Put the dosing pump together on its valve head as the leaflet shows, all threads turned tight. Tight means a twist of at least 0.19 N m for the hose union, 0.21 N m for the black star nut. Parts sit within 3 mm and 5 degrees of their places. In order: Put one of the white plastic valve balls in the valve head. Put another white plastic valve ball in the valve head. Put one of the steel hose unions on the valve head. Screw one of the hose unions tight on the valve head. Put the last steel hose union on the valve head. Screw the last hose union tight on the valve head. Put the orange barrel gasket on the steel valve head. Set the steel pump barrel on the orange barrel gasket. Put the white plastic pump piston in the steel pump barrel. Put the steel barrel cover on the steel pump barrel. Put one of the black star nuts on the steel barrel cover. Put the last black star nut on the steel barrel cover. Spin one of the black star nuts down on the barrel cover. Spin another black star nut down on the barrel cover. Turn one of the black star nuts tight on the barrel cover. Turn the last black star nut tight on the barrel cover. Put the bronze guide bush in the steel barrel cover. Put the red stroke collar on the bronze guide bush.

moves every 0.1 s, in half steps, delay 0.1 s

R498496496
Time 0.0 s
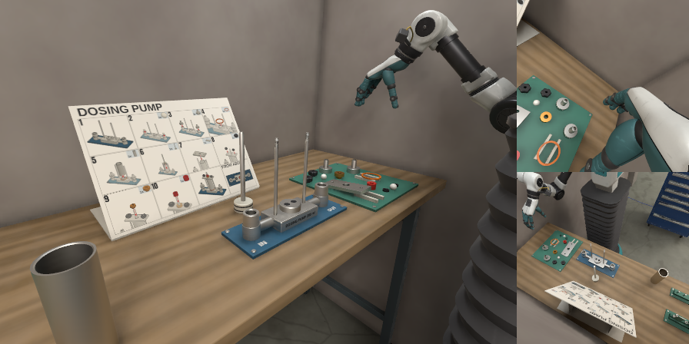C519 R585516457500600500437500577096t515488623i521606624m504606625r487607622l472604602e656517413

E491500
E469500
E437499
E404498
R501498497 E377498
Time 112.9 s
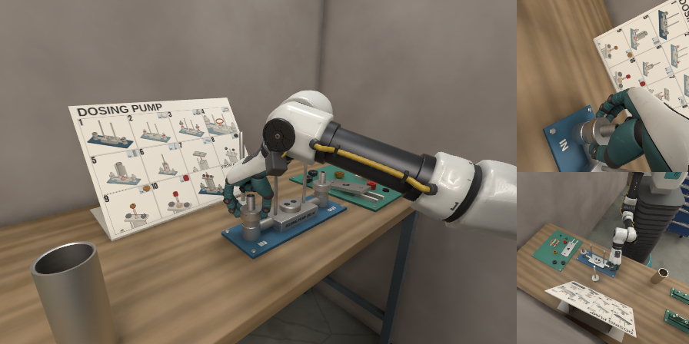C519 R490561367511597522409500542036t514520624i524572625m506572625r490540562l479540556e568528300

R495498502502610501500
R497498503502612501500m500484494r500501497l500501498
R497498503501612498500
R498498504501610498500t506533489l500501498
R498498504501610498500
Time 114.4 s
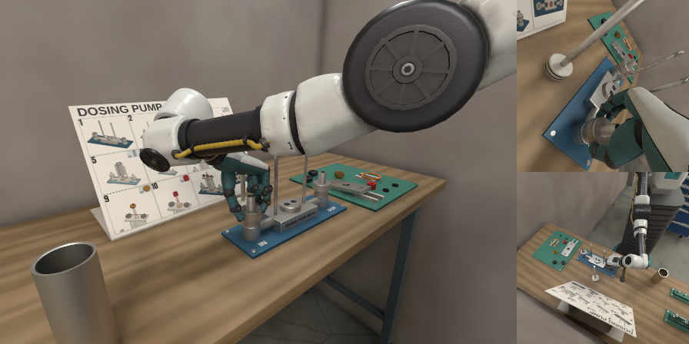C519 R490561368517597483571499570036t515521624i524572625m505573625r490543556l478542551e526497311

R499496497500488500500t500499500i500501500m501501500
R497496497500470500500t500497500i500503500m501503500
R496498494500448500500t500496500i500504500m500504500
R499498493500426500500
R501498492500408500500m500502500
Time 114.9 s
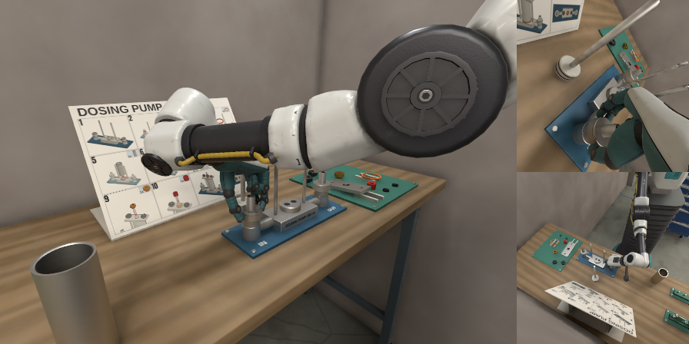C519 R489561368521597486556500583043t515518624i524576626m506577626r490543556l478542551e530504307

R502496490500396500500t500498500m500499500r500499502l500500501
R502496490500390500500t501500500r500498504l501498503
R503496493500388500500i500499500r500499503l501497504
R503496493500388500500r500499506l500499504
R503496493500388500500t500501500l500500503
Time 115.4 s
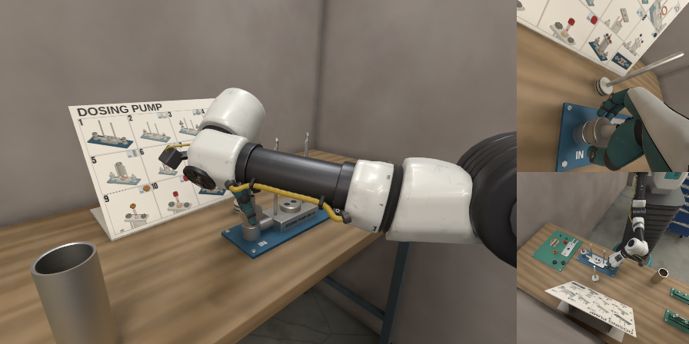C519 R489561367524597507472500596046t515516624i524577626m506577626r490541559l478540554e550522295

R504496495502388501500l500500503
R504496495502388501500r500500502
R504496495500390500500r500500502l501500502
R506496496498392499500r500500502
R505498498497394501500l501500501
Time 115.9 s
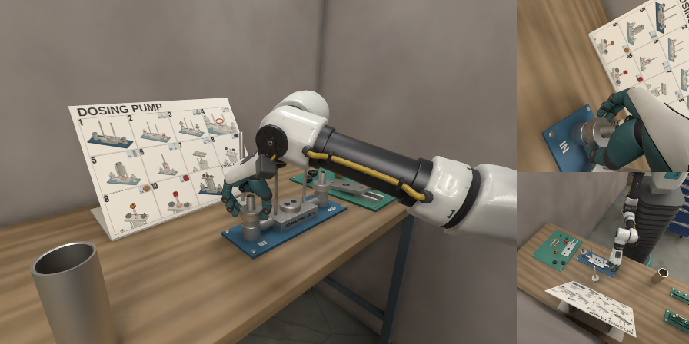C519 R490561367509597525405500532045t515516624i524577626m506577626r490541564l478539558e570528301

R503498497497422501500
R501496498497462501500
hold
hold
Rt500501500
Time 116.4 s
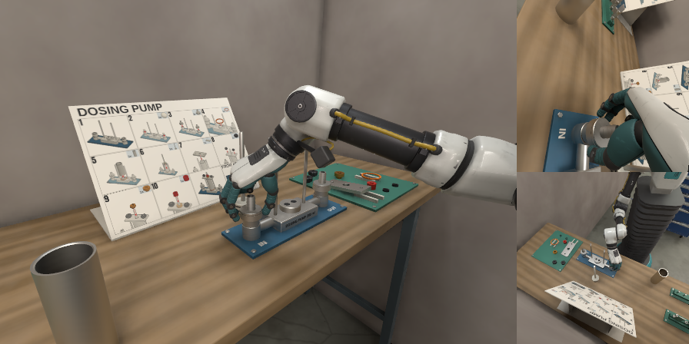C519 R490561367495597525402500479046t515516624i524577626m506577626r490541566l479539559e577525315

Rt500501500i500495500m500494500
R500496500500502500500
Ri500494500m500494500
R501498498500504500500i500494500m500499500
R501498498500514500500t500504500i500498500m500498499
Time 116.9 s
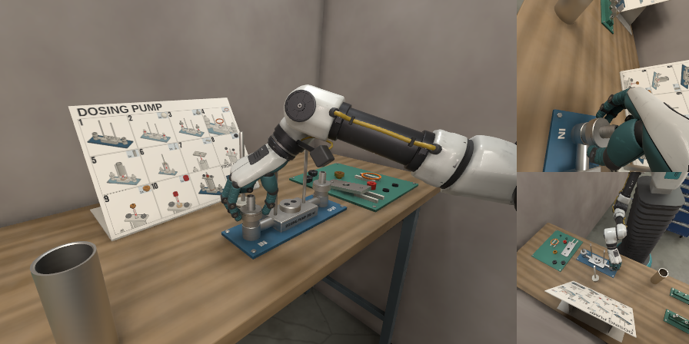C519 R490561367495597525402500480041t515516624i524572626m506572626r490541566l479539559e577524315

R499498497500538500500t501517497i499493498m500492497r500500498l500500499
R497498497501562498500t502527494i498489497m500487495r500500497l500500497
R496498498501584498500t503527493i498487496m500486495
R495498498500598500500t503525494i498488497r500500497l501501497
R494496499502606501500t503528493i498486497m499485495r500500497
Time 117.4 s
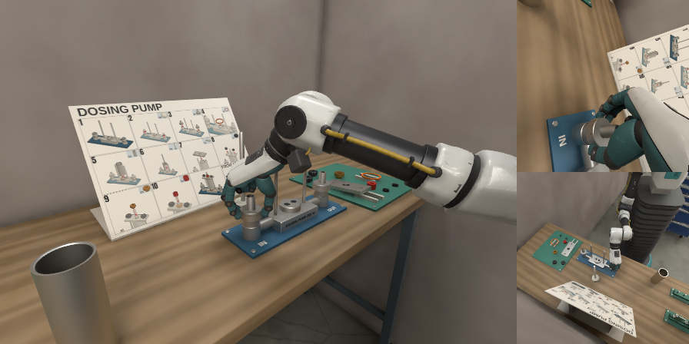C519 R490561367505597524402500519037t514519624i524570625m506571625r490541563l478539557e572527305

R496496500503610499500t504531491i498485496m499483494l501501498
R496498500501612498500t505533490i498484496r500501497l500500498
R497498501501612498500i498484495l500500498
R497498501501610498500r500501497l500500498
R499498502501610498500
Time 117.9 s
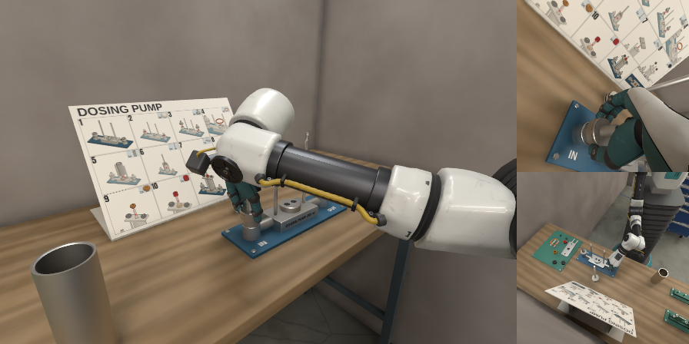C519 R489561368522597510457500590036t514519624i524570625m506571625r490541559l479540553e554524295

R499498502500612500500
R499496502500610500500t505532490r500501498l500501499
R502496501500596500500
R501496498500586500500
R501496498500570500500
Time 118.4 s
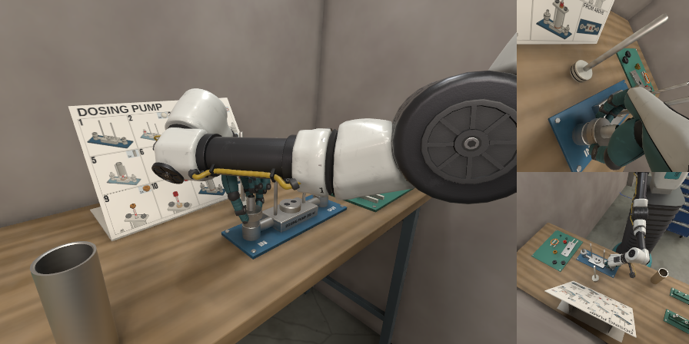C519 R489561368522597489545500589036t513520624i524570625m506572625r490542556l478541551e534508305

R502496496498542499500t506530491
R500496496
hold
hold
R498496495499496502500t505527493i498485496m500484494
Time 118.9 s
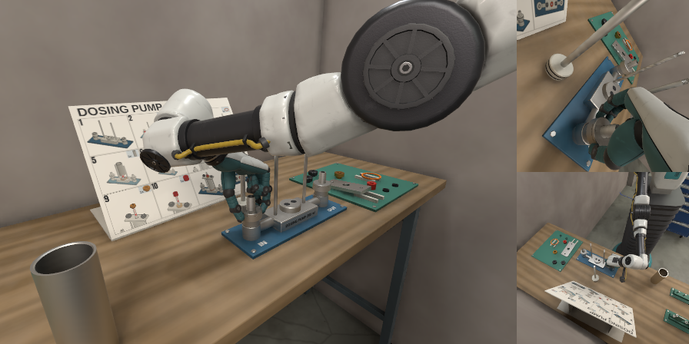C519 R490561369518597483571499570036t514520624i524571625m506572625r490543556l478542551e526497311

R498496495499490502500t502513498i499493499m500493498
R496496494500472500500t500499500i500501500m500501500
R494498493498452499500t499498500i500502500m500503500
R495498491498428499500t500496500i500504500m500504500
R497498492500412500500t500496500i500503500m500503500
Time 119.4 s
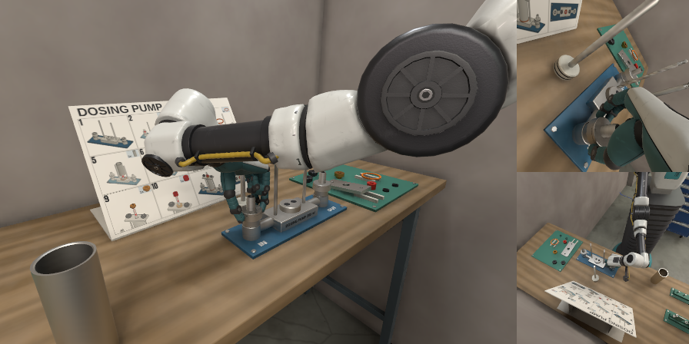C519 R489561368520597486558499582041t514518624i524573626m506575626r490543556l478542551e530503307

R502498490500400500500
R504496491500392500500
R504496491500388500500t501500500r500500503l500499501
R503496493500386500500t501501500r500499504l501498505
R505496494500386500500m500499499r500497504l500499504
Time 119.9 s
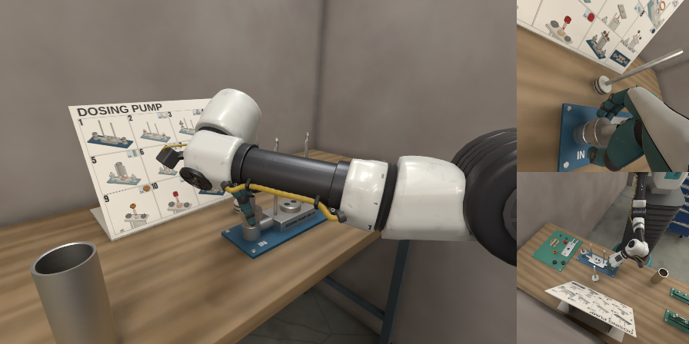C519 R489561367524597506476500597047t514515624i524576626m506578626r490542556l478541551e549521296

R504496495500386500500t500502500r500498505l500499503
R504498495500390500500r500500504l500500502
R504498495500392500500r500500504
R506498496499392502500l501500502
R505496498497392501500r500500502
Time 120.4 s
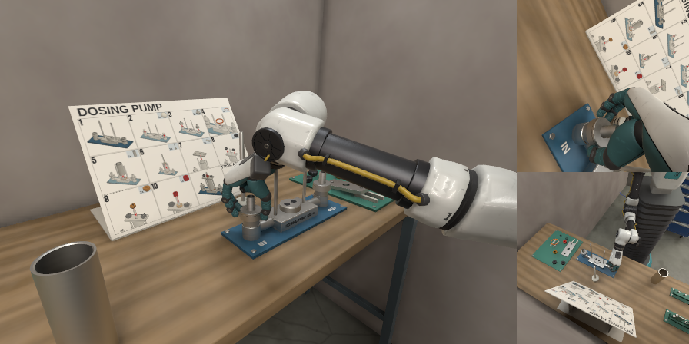C519 R490561367510597524407501536045t515516624i524576626m506576625r490540564l478540557e569528301

R505496498497414501500l500500502
R501494498497452501500
hold
R499496497
Rl501499501
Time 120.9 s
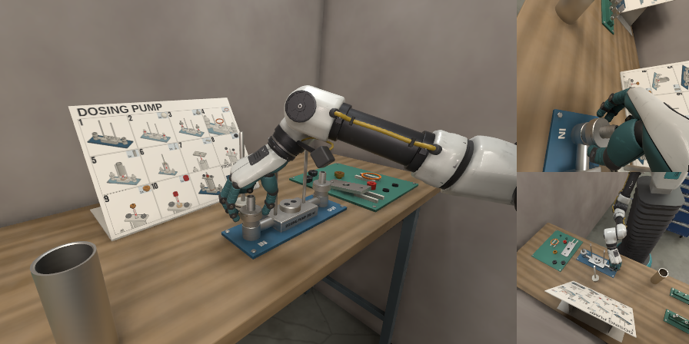C519 R490561367495597525402500479045t515516624i524576626m506577625r490540566l478540559e577524315

Ri500494500m500495500
R501498498500502500500m500490500
Ri500494500m500496500
R501498498501504498500i500499500m501500500
R501498498501510498500t501514498i499494498m500496498r500500499l500501499
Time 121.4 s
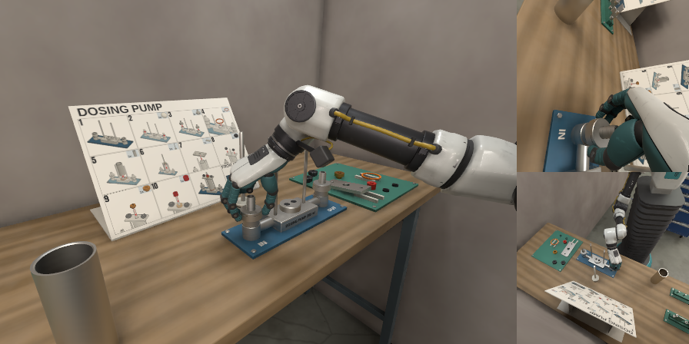C519 R490561367495597524402500480040t515516624i524571626m506572626r490540566l479539560e577524315

R499498497500532500500t502526494i498488497m500489496r500500497l500500497
R497498497500556500500l501500497
R496498498500582500500i498487497m499488496r500500497l501500497
R494498499502598501500t503528492i498485496m499485495r500500497l501501497
R494498499503606499500t504531491i498483495m499483494
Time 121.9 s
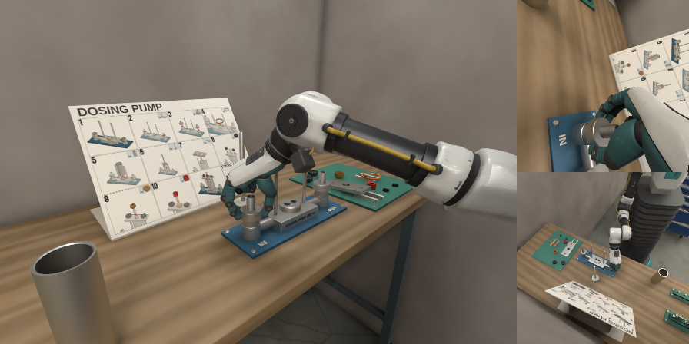C519 R490561367504597524401500515037t514519624i524571625m506572625r490540563l479539557e573527306

R494498499501608498500t504533490i498482495r500500497l500500498
R496498500501610498500r500500497l500500498
R497498501503610499500l500500498
R497498501503612499500
R497498501500612500500t505533490r499501498l500501499
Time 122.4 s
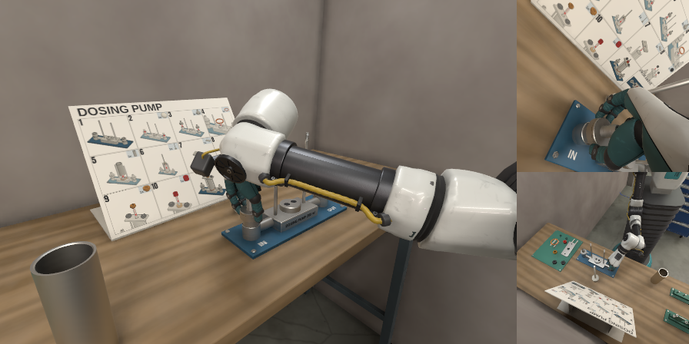C519 R489561368522597511452500588036t514520624i525570625m505572625r491540558l479540553e555524295

R499498502500612500500
R499498502500610500500
R500496500501598498500t507533490r500502499l500501499
R501496498498584499500
R501496498498574499500
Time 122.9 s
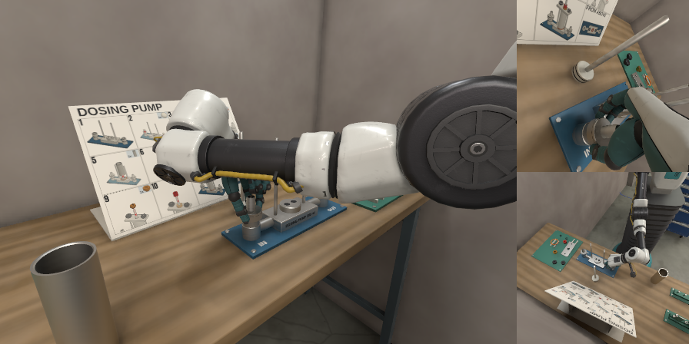C519 R489561368522597491542499591036t513520624i525570625m505572625r490541557l478541552e534509304

R501496498500550500500
R500496496500522500500
hold
hold
R498496495497498501500t505526493i497485496m501486495
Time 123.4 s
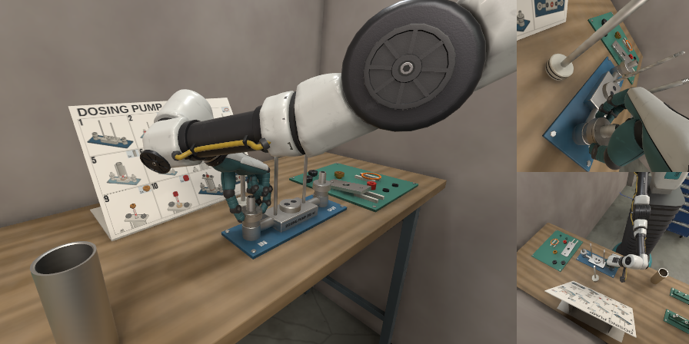C519 R490561368518597484571499571036t514520624i525570625m505572625r490543556l478542551e526497311

R498498495497490501500t502510499i499494499m500494499
R496498494500472500500t500499500i500501500m500501500
R494498493500452500500t499497500i501503500m499503500
R495498491500428500500t499496500i500504500m500504500
R500498491498410499500t500496500i500503500
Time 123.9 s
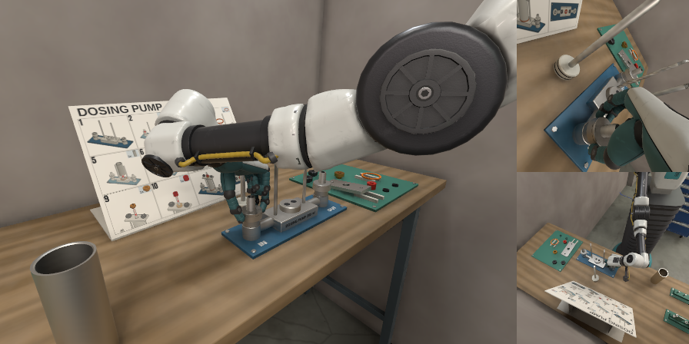C519 R489561368520597486558499581040t514519624i525573626m505575626r490543556l478542551e530503307

R502498490500398500500
R502496490500386500500
R504496491500380500500i500501500r500500501l500500501
R505496494500378500500m501499500r500500503l500499501
R504496495502382501500t501501500i499501500r500499503l501498505
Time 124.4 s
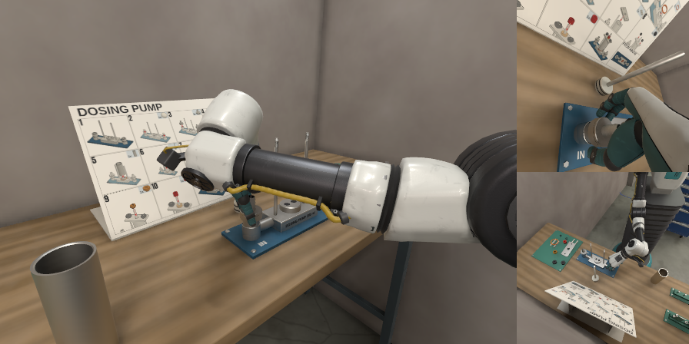C519 R489561367524597506473501596047t514515624i525576626m505577626r490543556l478542551e550522295

R504496495502386501500r500498507l500499503
R504498495500388500500l500499502
R504498495498390499500t500501500r500500504l500500502
R506498496497392501500r500500502
R503496497497414501500t500501500r500500502
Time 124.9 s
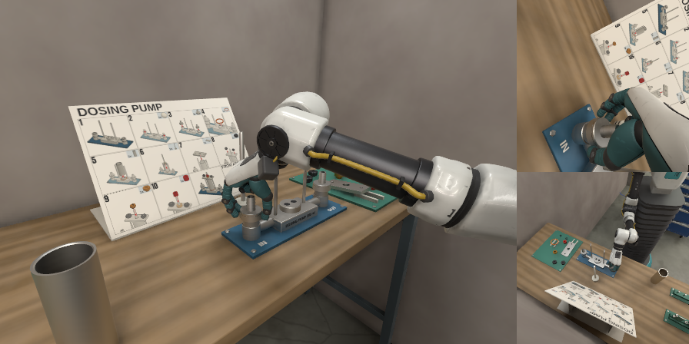C519 R490561367508597525405501530046t515516624i524577626m506576626r490541564l478540555e570528302

R503496499497452501500l500500502
R499496497
hold
Rl501500501
hold
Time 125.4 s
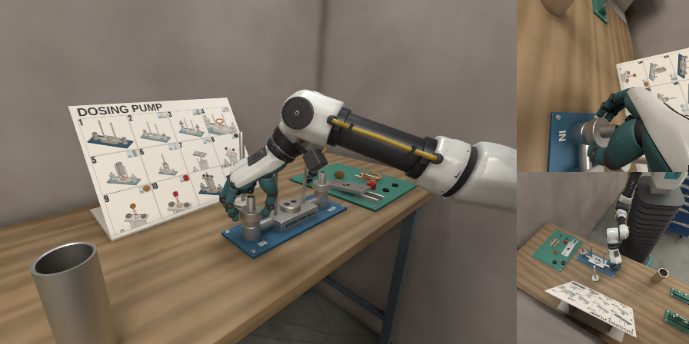C519 R490561367498597525400500491045t515516624i524577626m506576626r490541566l478540558e576526312

hold
R501496498500502500500i500495500m500495500l500499501
hold
R499498497500504500500i500494500m500495500
R499498497500510500500i500494500m500499500
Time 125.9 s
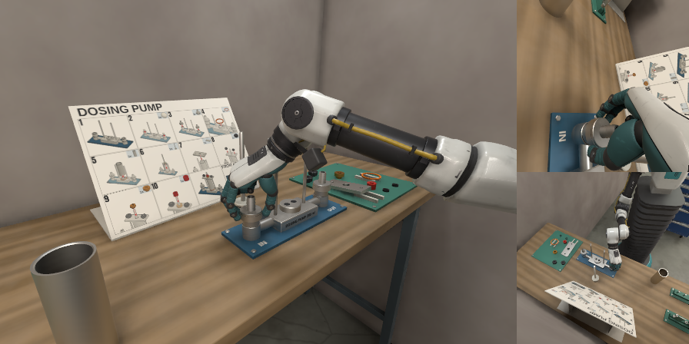C519 R490561367498597525400500492042t515516624i524573626m506573626r490541566l479539560e576526312

R499498497500532500500t500501500i500499500m500499500
R499498497500556500500t501515498i499495499m500493498r500500499l500501499
R496498498502576501500t502527494i498489497m500487495r500500497l501500497
R496498500503586499500t503534490i498483495m500482493l501500497
R496498500503592499500t503532490r500500497l501501497
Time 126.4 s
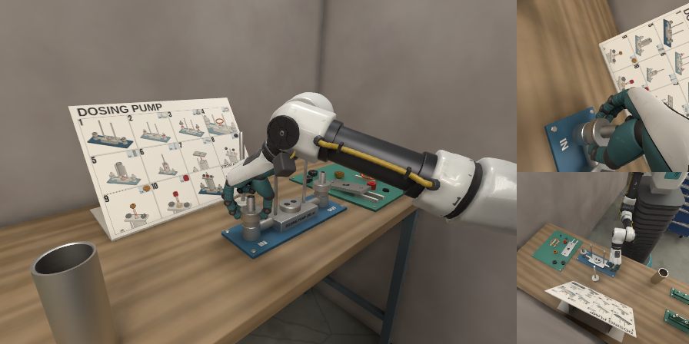C519 R490561367508597523406500533037t515519624i524570625m506572625r490541564l479539558e572528303

R495496502501592498500t504533490i498482495m499481493r500500497l501500497
R497496501500592500500l500500498
R497496501502588501500r500500497l500500498
R500496500503572499500
R500496500501554498500t504532490i498483495r500501497l500501498
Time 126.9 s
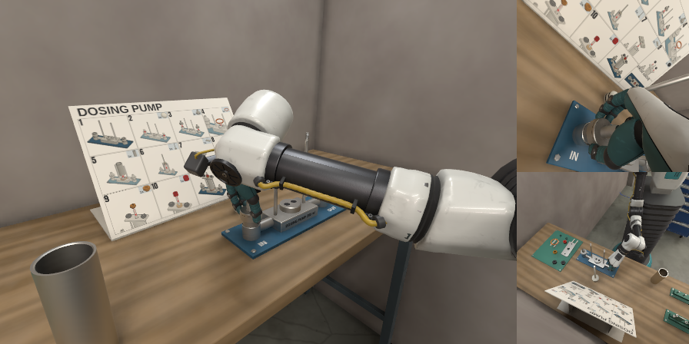C519 R489561368522597511456500590036t514520624i524570625m506572625r490540560l479540554e556525294

R501496498500544500500
R501496498500538500500
R501496498500524500500t504531491m500482494r499501498l500501499
hold
hold
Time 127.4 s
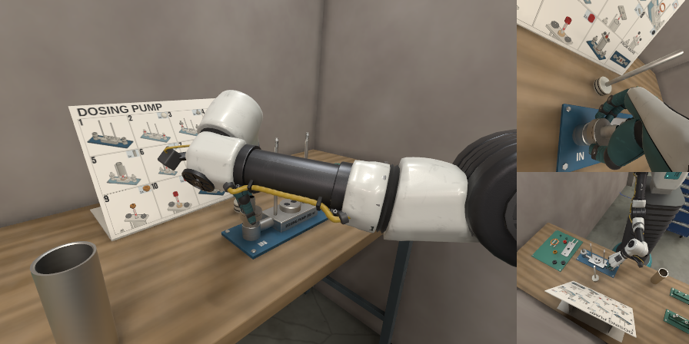C519 R489561368524597504485500599036t514520624i524569625m506572626r490542557l478541552e547520296

Rt505529492i497485496r500501499l500501499
Rm499482494
R500496496500510500500t505528492i498485496m499483494
R502496496500524500500
R501496498500534500500
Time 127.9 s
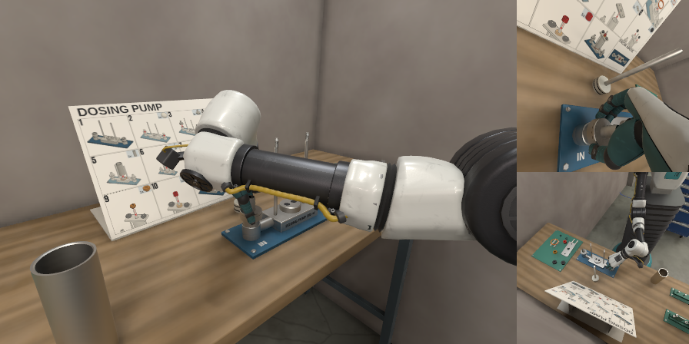C519 R489561368524597503489499599036t514520624i524570625m506572626r490543556l478542551e547520296

R501496498500540500500
R501496498500534500500
hold
hold
R502496495498502499500t508527493i497486496
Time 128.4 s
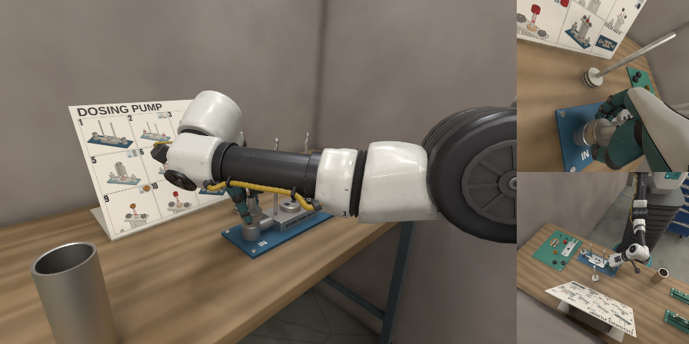C519 R489561368524597498512499599036t512520624i525569625m506572626r490543556l478542551e541516299

hold
hold
R502496496500518500500
R502496496500532500500t508528492
R502496496498540499500
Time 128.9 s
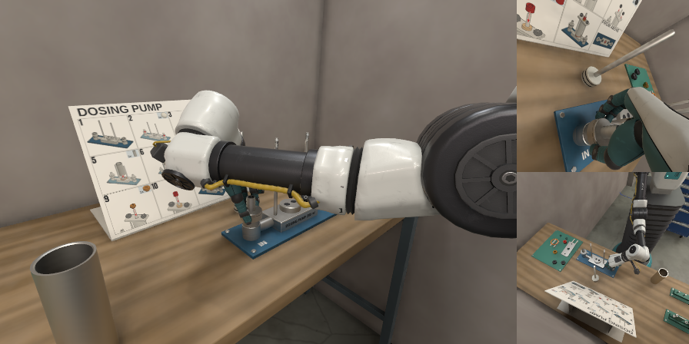C519 R489561368524597496519499598036t512520624i524569625m506572626r490543556l478542551e540515300

R502496496498540499500
R502496496500528500500
Rt510528492
hold
hold
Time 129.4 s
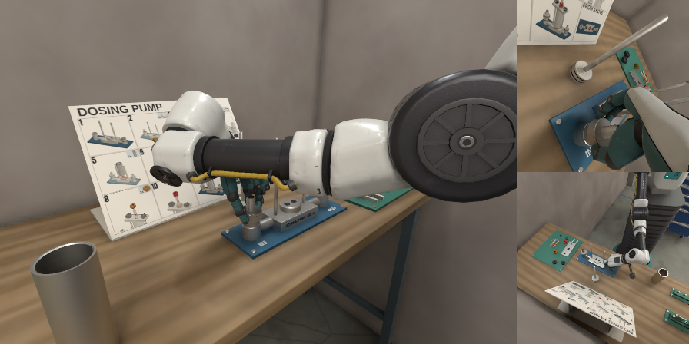C519 R489561369523597492539498592036t511520624i524569625m506573626r490543556l478542551e535510303

R502496495497516501500t513528492
R502496495497528501500
R502496496497534501500
R504496495498536499500
R504496495498536499500
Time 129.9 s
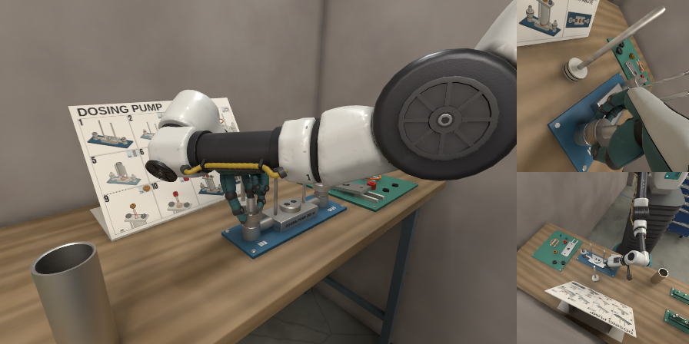C519 R489561369520597488553499585034t516521624i525568625m506573626r490543556l478542551e532506306

R508496493498534499500t505524493m500480493
R509496491498524499500
Rt500520494
Rt498518495i497490497
Rt497517495i498491497
